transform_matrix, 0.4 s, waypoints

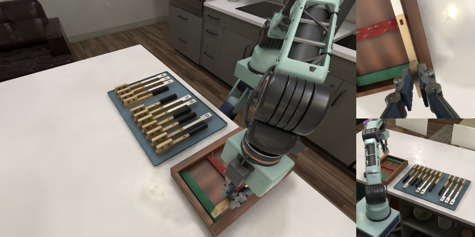R 580 379 127, 7 0 -100, -4 100 0, 11. Base. Camera 770 459 562, -35 -60 -72, -86 51 -1
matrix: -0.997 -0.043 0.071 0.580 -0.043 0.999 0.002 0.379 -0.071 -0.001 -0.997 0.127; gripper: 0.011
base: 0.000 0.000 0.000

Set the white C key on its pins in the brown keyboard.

matrix: -0.997 -0.052 0.063 0.575 -0.052 0.999 0.000 0.381 -0.063 -0.003 -0.998 0.123; gripper: 0.000
